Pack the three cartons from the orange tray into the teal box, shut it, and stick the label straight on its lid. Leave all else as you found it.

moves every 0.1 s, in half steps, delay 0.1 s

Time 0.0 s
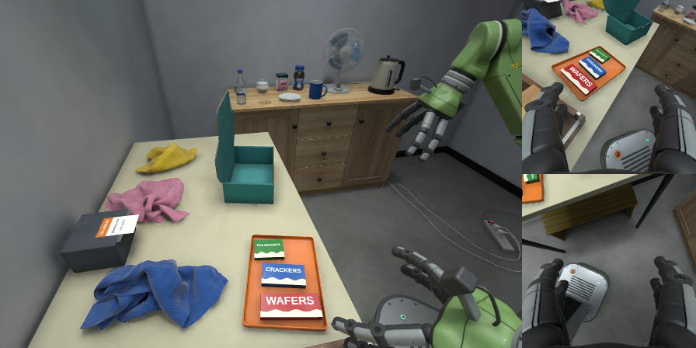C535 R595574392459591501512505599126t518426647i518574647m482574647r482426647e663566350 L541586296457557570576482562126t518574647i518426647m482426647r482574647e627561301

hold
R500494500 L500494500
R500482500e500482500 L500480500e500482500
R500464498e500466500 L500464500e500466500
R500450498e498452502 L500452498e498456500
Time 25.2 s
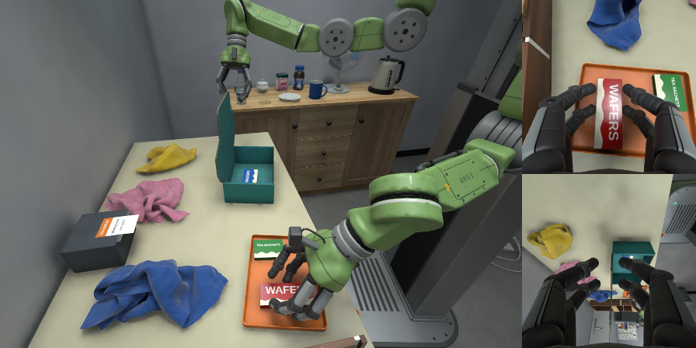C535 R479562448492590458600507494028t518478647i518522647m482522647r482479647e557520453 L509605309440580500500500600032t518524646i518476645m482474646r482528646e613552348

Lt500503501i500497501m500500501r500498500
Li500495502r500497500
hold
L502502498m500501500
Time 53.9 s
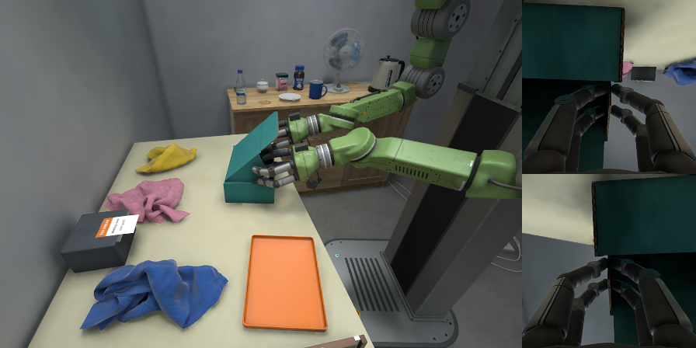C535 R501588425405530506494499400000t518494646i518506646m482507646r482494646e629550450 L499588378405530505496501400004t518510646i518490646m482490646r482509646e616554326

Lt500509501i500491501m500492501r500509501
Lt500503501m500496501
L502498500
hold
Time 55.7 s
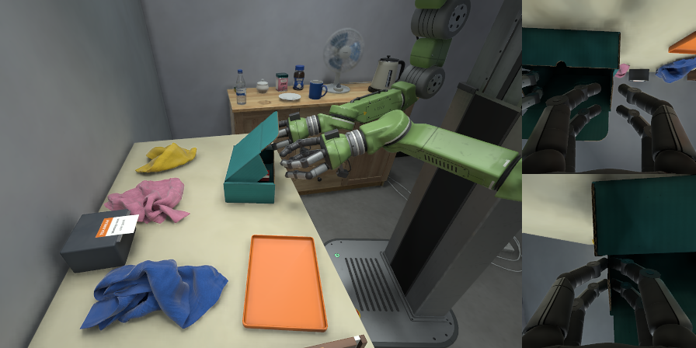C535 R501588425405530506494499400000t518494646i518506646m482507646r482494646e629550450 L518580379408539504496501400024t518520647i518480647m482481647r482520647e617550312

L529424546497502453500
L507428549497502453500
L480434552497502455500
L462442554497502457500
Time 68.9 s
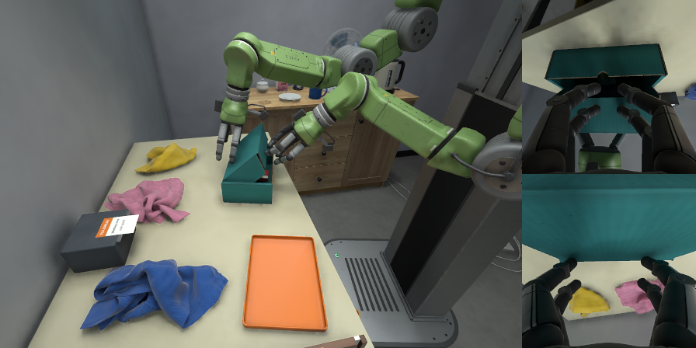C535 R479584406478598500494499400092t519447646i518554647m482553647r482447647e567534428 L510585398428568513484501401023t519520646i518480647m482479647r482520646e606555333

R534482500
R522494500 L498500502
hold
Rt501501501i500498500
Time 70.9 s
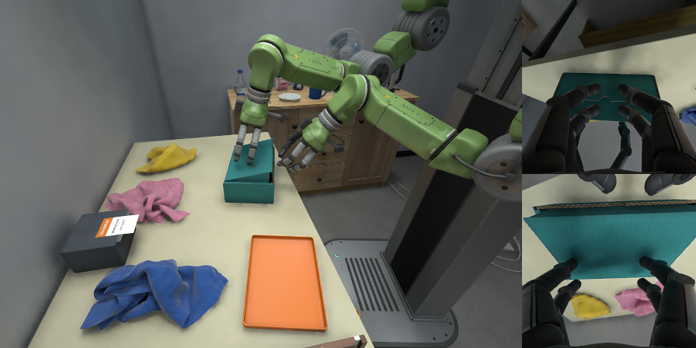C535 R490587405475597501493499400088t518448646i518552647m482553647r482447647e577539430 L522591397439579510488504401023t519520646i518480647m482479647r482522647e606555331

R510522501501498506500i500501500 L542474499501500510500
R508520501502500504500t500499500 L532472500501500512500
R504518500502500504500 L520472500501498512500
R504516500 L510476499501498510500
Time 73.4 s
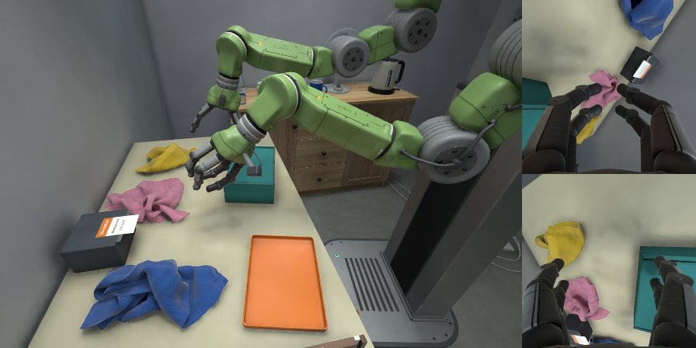C535 R467583425473596502596527492126t519427647i518573647m482573647r482427647e561529433 L464581359431572494440439448020t519518646i518482647m482482647r482518647e583554344

R502498500500500500500 L404494443464526498500
R502498500 L404496443466524498500
L415508450470522499500
L428520462474518497500
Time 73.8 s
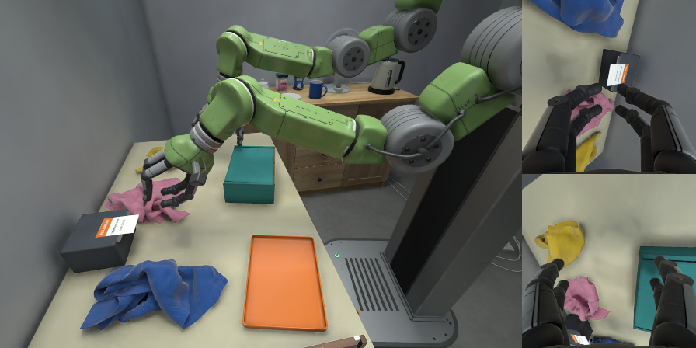C535 R467583425473596502596527492126t519427647i518573647m482573647r482427647e561529433 L442581346431571489432430479020t519518646i518482647m482482647r482518647e562547344

L454530477484510498500
L479530492
L496522500
L500506502
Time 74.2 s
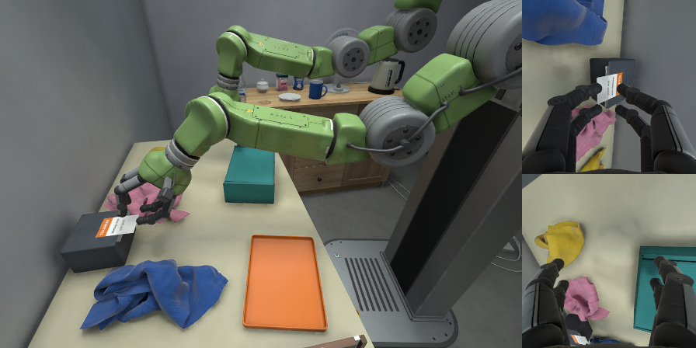C535 R467583425473596502596527492126t519427647i518573647m482573647r482427647e561529433 L435586342431571487430430487020t519518646i518482647m482482647r482518647e556544344

hold
hold
Rt500499500
Rt500495498i500505498m500505498r500495498
Rt500486492i500514492m500515492r500485492
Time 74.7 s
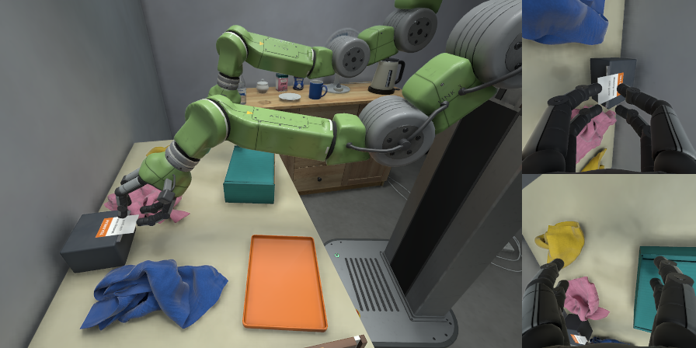C535 R467583425473596502596527492126t519426646i518574646m482574647r482426646e561529433 L435587343431571487430430487020t519518646i518482647m482482647r482518647e556544344

Rt500478485i500523486m500523486r500477486
Rt500478483i500524484m500524484r500476484
hold
hold
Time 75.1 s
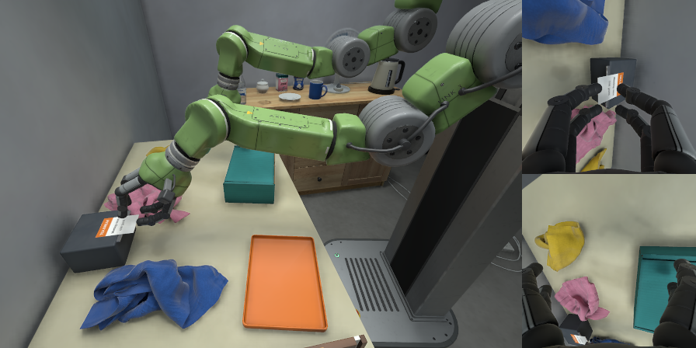C535 R467582425473596502596527492126t519402630i518597632m482597633r482403632e561529433 L435587343431571487430430487020t519518646i518482647m482482647r482518647e556544344

hold
hold
L500514500500502500500
L498530500500504500500
L498536500
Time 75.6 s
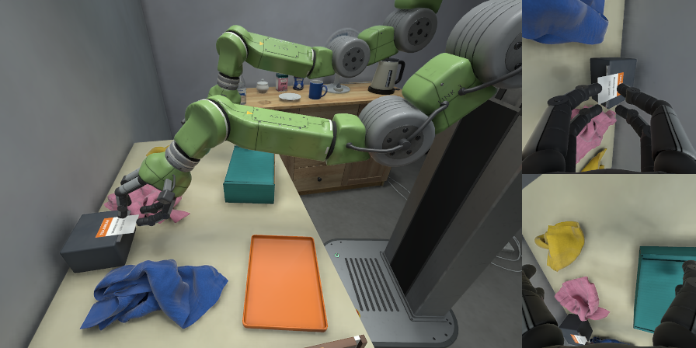C535 R467582425473596502596527492126t519400627i518602629m482602629r482398629e561529433 L435588343431571487430430487020t519518646i518482647m482482647r482518647e556544344

L496530500
L490516497
L484506496
L482496496
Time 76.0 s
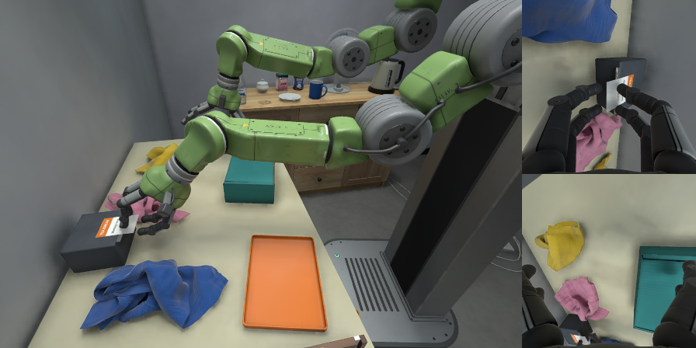C535 R467583425473596502596527492126t519400627i518602629m482602629r482398629e561529433 L433594342431571488430430488020t519518646i518482647m482482647r482518647e554543344

L484492496
L492490499
L502492500
hold
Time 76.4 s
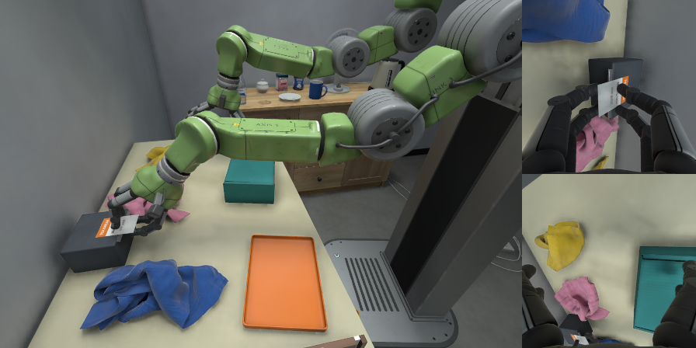C535 R467583425473596502596527492126t519400627i518602629m482602629r482398629e561529433 L430593342431571488430430488020t519518646i518482647m482482647r482518647e551541344

hold
hold
hold
L502496500t500496500i500505500m500506500r500495500
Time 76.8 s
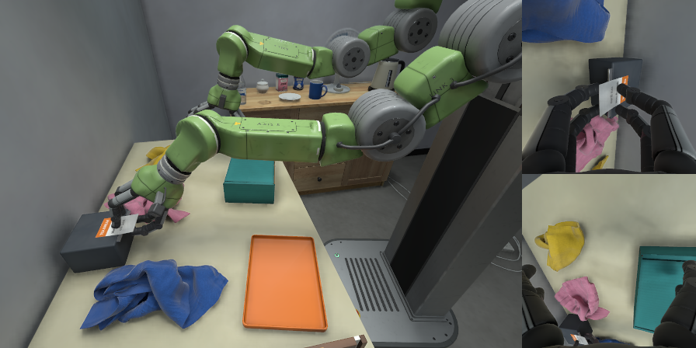C535 R467582425473596502596527492126t519400627i518602629m482602629r482398629e561529433 L430593342431571488430430488020t519518646i518482647m482482647r482518647e551541344

hold
Lt500496500i500505500m500506500r500495500
L502496500t500496500i500505500m500506500r500494500
L502494500t500496500i500505500m500506500r500495500
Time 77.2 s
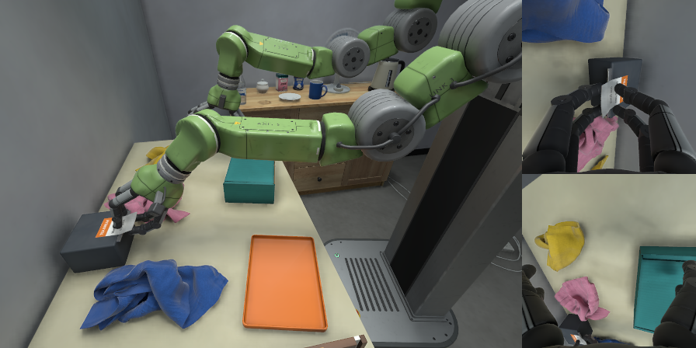C535 R467583425473596502596527492126t519400627i518602629m482602629r482398629e561529433 L430593342431571488430430488012t519514646i518486647m482487647r482514647e551541344

L502494500t500496501i500505500m500506500r500494500
Lt500496501i500505500m500505500r500494500
L502496500t500495500i500505500
L502494500t500498499i500502499m500503498r500497498
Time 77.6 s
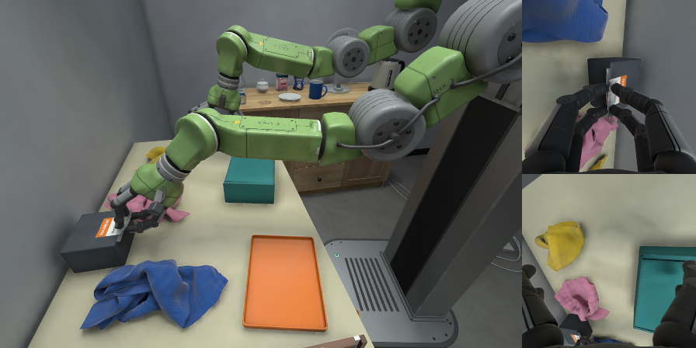C535 R467583425473596502596527492126t519400627i518602629m482602629r482398629e561529433 L430592342431571488430430488000t519509647i518492647m482493648r482508648e551541344

L502494500t500496498i500506497m500509496r500492496
L502488500t500492496i500512494m500515493r500486493
L500482500t500489494i500515492m500518491r500483491
L494470499t500490495
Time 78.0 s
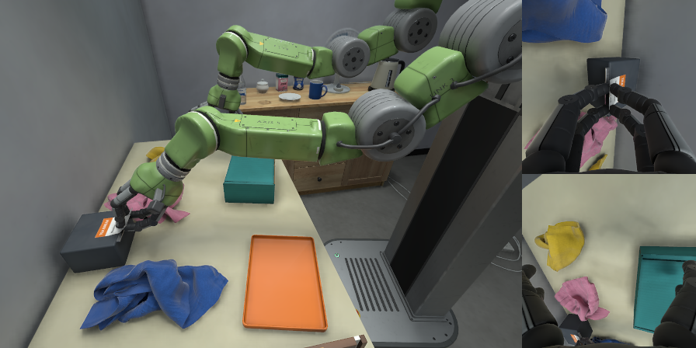C535 R467583425473596502596527492126t519400627i518602629m482602629r482398629e561529433 L430591342431571488430430488000t519507646i518494646m482495647r482507647e551541344

L486462496
L480456496
L482460496
L484464498
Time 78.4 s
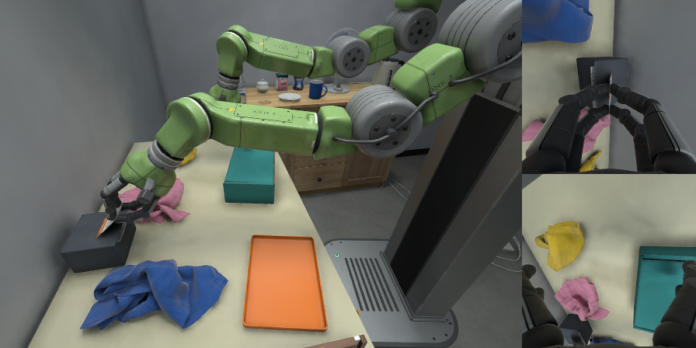C535 R467583425473596502596527492126t519400627i518602629m482602629r482398629e561529433 L427583341431571488430430488000t519506646i518495646m482495647r482506646e547538343

L488470499
L496482500
L500492500
hold
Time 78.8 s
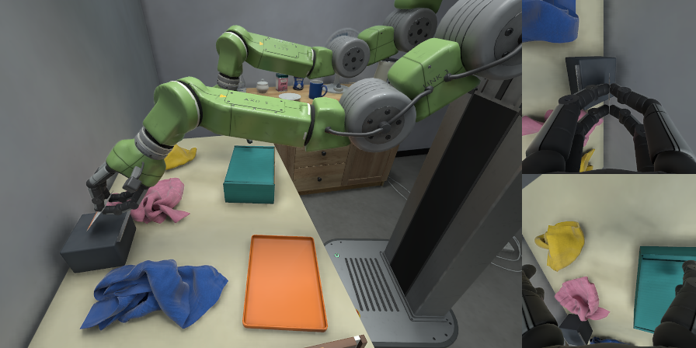C535 R467583425473596502596527492126t519400627i518602629m482602629r482398629e561529433 L425579341431571488430430488000t519506646i518495646m482495647r482506646e546536343

hold
L515498510
L530498523500502502500
L550498542500506500500
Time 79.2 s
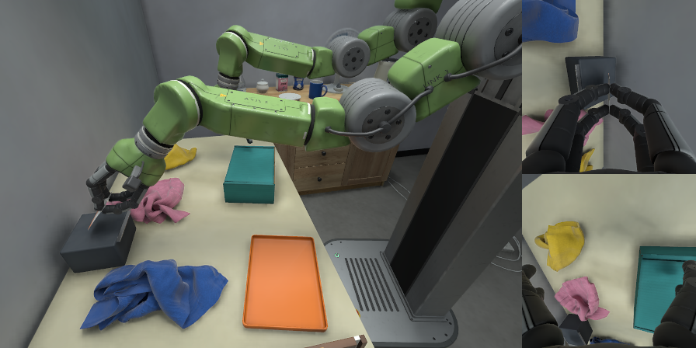C535 R467583425473596502596527492126t519400627i518602629m482602629r482398629e561529433 L425579342431571488430430488000t519506646i518495646m482495647r482506646e546537344

L564498558500508500500
L577498569500508500500
L582498574500508500500
L584498574500508500500
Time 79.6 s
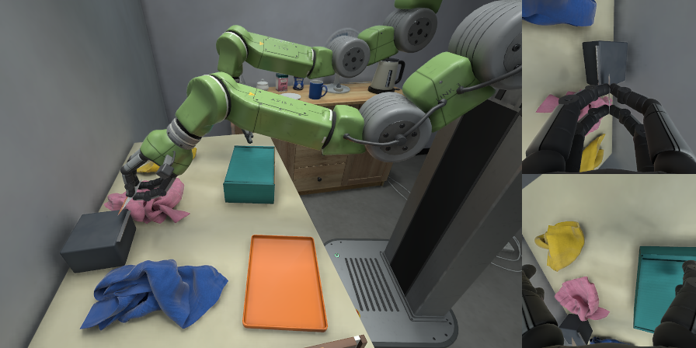C535 R467582425473596502596527492126t519400627i518602629m482602629r482398629e561529433 L440578354430571492430429492000t519506646i518495646m482495647r482506646e561546347

L584500574500508500500
L584500574500508500500e561526509
Re498492500 L584500574500508500500e558524506
L582498574500508500500e554518504
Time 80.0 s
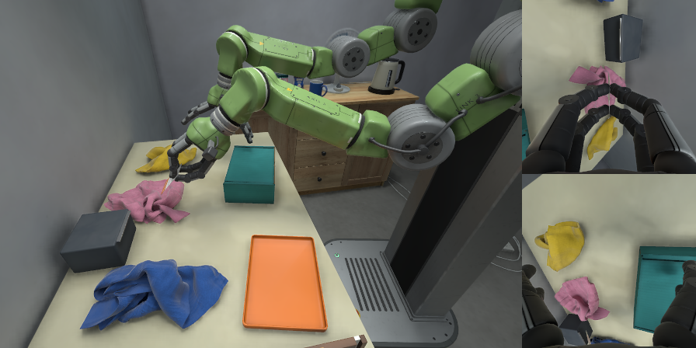C535 R467583425473596502596527492126t519400627i518602629m482602629r482398629e561530433 L455578368429571495430429496000t519506646i518495646m482495647r482506646e572550349

L582498574500510498500e550512502
L584500576500510498500e546510501
L584500576500508500500e544510499
L584498576502508500500e538508498
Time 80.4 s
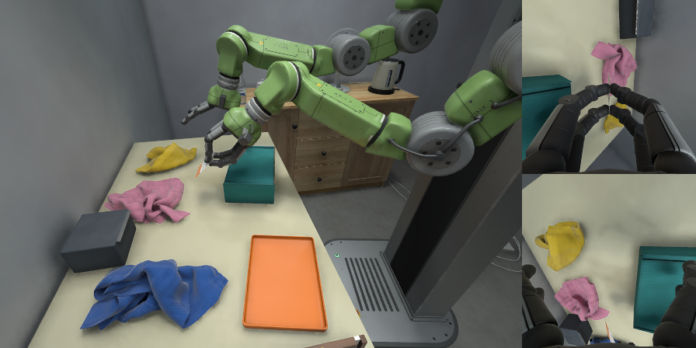C535 R467582425473596502596527492126t519400627i518602629m482602629r482398629e561528433 L472578383429571499429429500000t519506646i518495646m482495647r482506646e583553349

L582500572502508500500
L575506563500508500500
L565514550500506500500
L549524530500504500500
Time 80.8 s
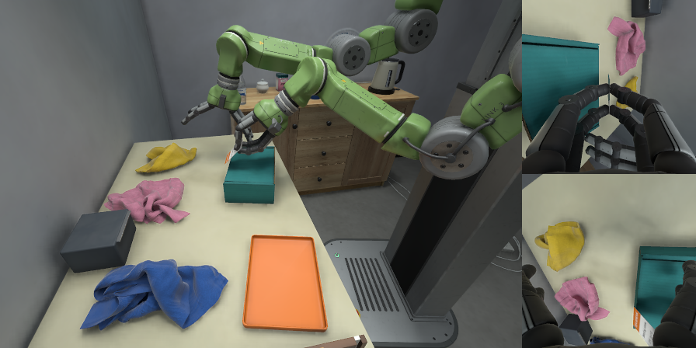C535 R467582425473596502596527492126t519400627i518602629m482602629r482398629e561528433 L490579399429570504430429504000t519506646i518495646m482495647r482506646e591555348

L533532510
L524530501
L520524498
L514520498
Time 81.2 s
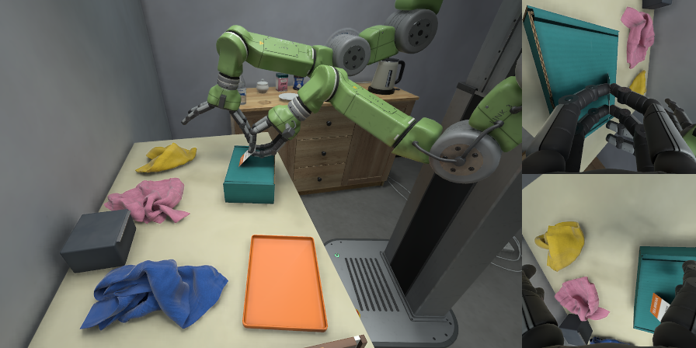C535 R467583425473596502596527492126t519400627i518602629m482602629r482398629e561528433 L497585402429570504430429505000t519506646i518495646m482495647r482506646e595556345

L508518499
L506512501
L504506500
hold
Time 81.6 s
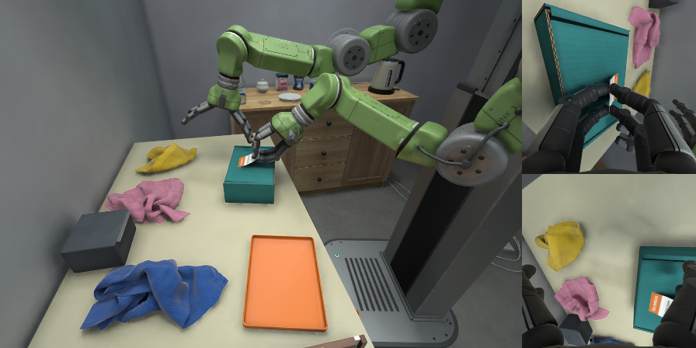C535 R467583425473596502596527492126t519400627i518602629m482602629r482398629e561528433 L498588402429570504430429505000t519506646i518495646m482495647r482506646e596556344

hold
hold
R496500485
R487502470
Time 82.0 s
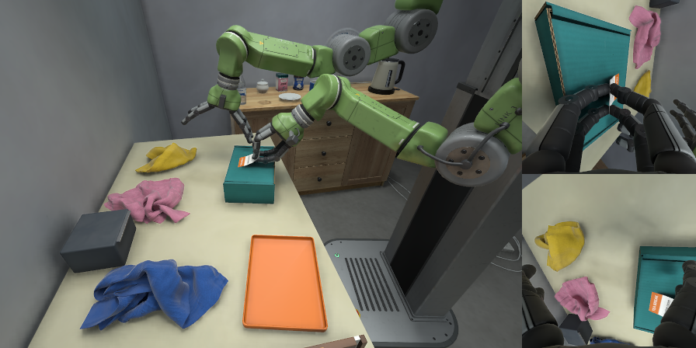C535 R467583425473596502596527492126t519400627i518602629m482602629r482398629e560528433 L498588402429570504430429505000t519506646i518495646m482495647r482506646e596556344

R478504449
R473506433
R478510423
R490514426
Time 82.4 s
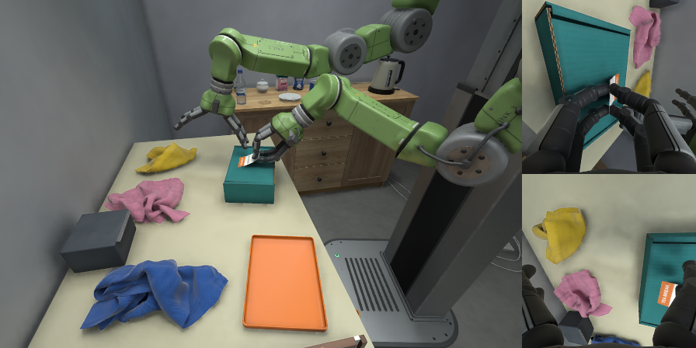C535 R463584416473596502596527492126t519400627i518602629m482602629r482398629e555527429 L498588402429570504430429505000t519506646i518495646m482495647r482506646e596556344

R498520447
R501526470
R503526490
R502522498
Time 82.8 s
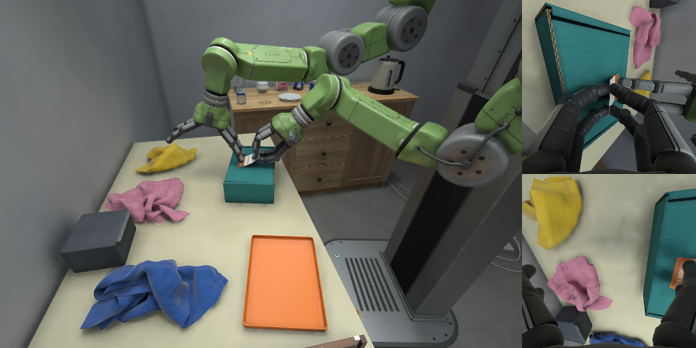C535 R461588404473596503596527492126t519400627i518602629m482602629r482398629e552526424 L498588401429570505430429505000t519506646i518495646m482495647r482506646e596556344

R500518502
R500520502
R502520500
Rm500498502
